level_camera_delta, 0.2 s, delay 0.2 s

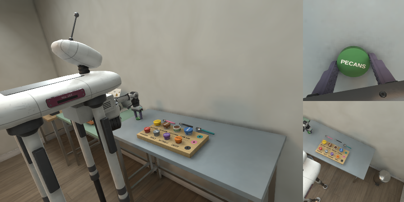R -225 634 1516, 2 100 0, -74 1 67, 59. Base. Camera 649, -5 31 95, 99 16 0

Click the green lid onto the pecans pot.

R502478497500500500489 B500500500
